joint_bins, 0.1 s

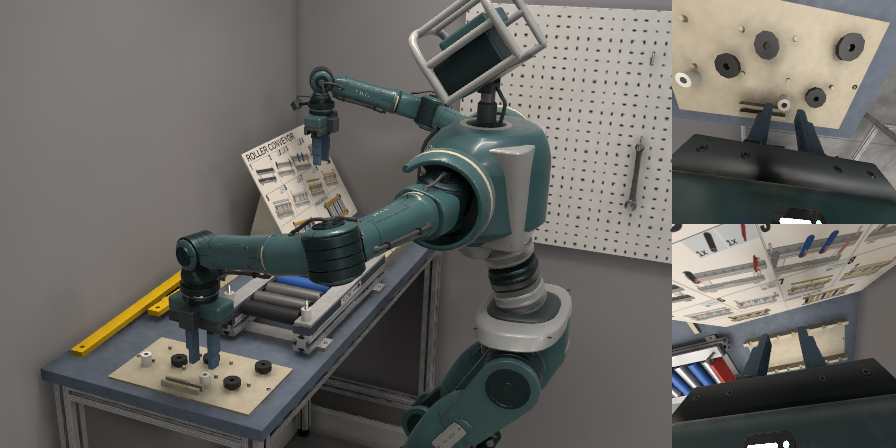R joints 91 48 -74 75 -95 106 27, 540 -342 1020, 0 -1 -100, -2 -100 1, 38. L joints 100 81 -113 99 -91 76 -77, 403 460 862, 0 0 -100, -100 9 0, 32. Torso joints 363. Base. Camera -318 1537 1586, 37 -86 -34, -92 -40 1

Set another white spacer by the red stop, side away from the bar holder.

128 128 128 128 128 128 128 88 126 127 127 127 128 125 128 74 128 128 128 128
